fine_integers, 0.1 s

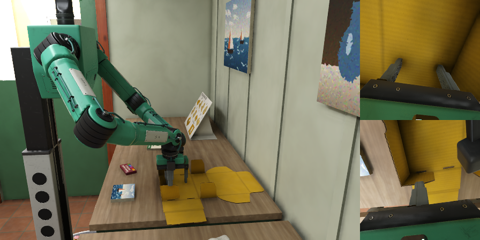R 486 -278 91, -1 1 -100, 100 6 -1, 0. L 524 -123 15, 0 0 -100, -100 -5 0, 80. Base. Camera 433 -1350 668, 9 96 -27, 100 -9 -1
48563,-27805,9057,-21483,-22702,43,0,52360,-12264,1485,-22777,21583,44,8013,0,0,0

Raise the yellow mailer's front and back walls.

48546,-27874,8709,-21520,-22713,15,0,52231,-12207,661,-22762,21568,36,8021,-7,-2,-2
